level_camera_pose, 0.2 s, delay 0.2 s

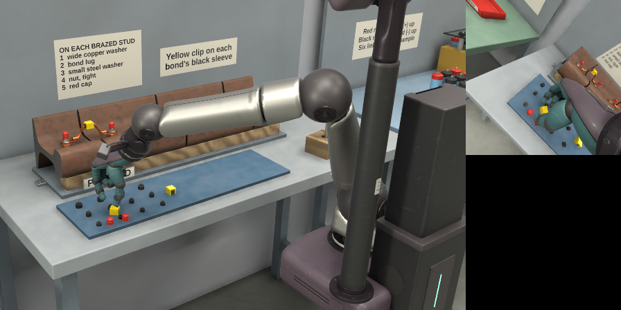R -245 664 1212, -1 100 1, -80 -1 60, 16, tips 15 25 124, 15 69 125, 6 44 74, -10 41 66, -21 40 59. Base. Camera 1539, 2 41 91, 100 -4 0
R439666553499600501420499560016t500500500i500500500m500500500r500500500l500500500 B500500500

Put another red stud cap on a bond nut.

R439668552500600500420500560015l499500500
